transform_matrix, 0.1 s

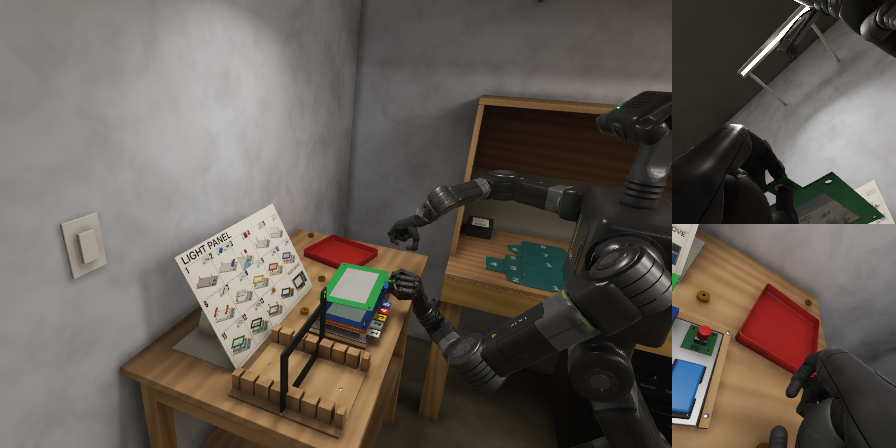R 525 -161 120, 0 0 -100, 97 -25 1, 18, tips 17 24 107, 17 70 107, 6 43 74, -10 41 66, -22 39 59. L 504 30 102, 96 22 16, 18 -7 -98, 0, tips 17 -38 106, 19 -51 107, 6 -45 63, -10 -43 56, -22 -42 51. Base. Camera 217 967 656, 41 -83 -37, -88 -47 6
right matrix: 0.252 0.968 0.005 0.525 0.968 -0.252 -0.002 -0.161 -0.001 0.005 -1.000 0.120; gripper: 0.018; thumb: 0.017 0.024 0.107; index: 0.017 0.070 0.107; middle: 0.006 0.043 0.074; ring: -0.010 0.041 0.066; little: -0.022 0.039 0.059
left matrix: 0.202 0.181 0.962 0.504 -0.974 -0.068 0.217 0.030 0.105 -0.981 0.162 0.102; gripper: 0.000; thumb: 0.017 -0.038 0.106; index: 0.019 -0.051 0.107; middle: 0.006 -0.045 0.063; ring: -0.010 -0.043 0.056; little: -0.022 -0.042 0.051
base: 0.000 0.000 0.000

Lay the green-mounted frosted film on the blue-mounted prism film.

right matrix: 0.253 0.968 0.005 0.525 0.968 -0.252 -0.004 -0.161 -0.002 0.006 -1.000 0.120; index: 0.016 0.070 0.107; middle: 0.006 0.044 0.073; ring: -0.010 0.041 0.065; little: -0.021 0.039 0.059
left matrix: 0.169 0.094 0.981 0.505 -0.981 -0.080 0.176 0.031 0.095 -0.992 0.078 0.084; thumb: 0.020 -0.054 0.096; index: 0.023 -0.037 0.096; little: -0.021 -0.041 0.052
base: 0.000 0.000 0.001
